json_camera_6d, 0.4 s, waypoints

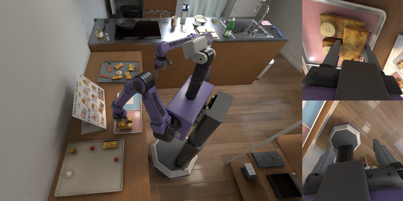R 68 -233 1131, -2 60 80, 57 -65 50, 94. L -228 158 1106, -3 60 80, -100 4 -6, 56. Base. Camera 1044, 2 -60 -80
{"right": {"position": [0.068, -0.233, 1.131], "rotation": [-0.820, -0.469, 0.327, 0.572, -0.650, 0.501], "gripper": 0.094}, "left": {"position": [-0.228, 0.158, 1.106], "rotation": [0.063, 0.801, -0.595, -0.998, 0.036, -0.058], "gripper": 0.056}, "base": [0.000, 0.000, 0.000]}

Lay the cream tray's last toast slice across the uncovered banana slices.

{"right": {"position": [0.068, -0.233, 1.131], "rotation": [-0.820, -0.470, 0.327, 0.572, -0.650, 0.501], "gripper": 0.094}, "left": {"position": [-0.232, 0.144, 1.064], "rotation": [-0.037, 0.802, -0.596, -0.999, -0.040, 0.008], "gripper": 0.056}, "base": [0.000, 0.000, 0.000]}
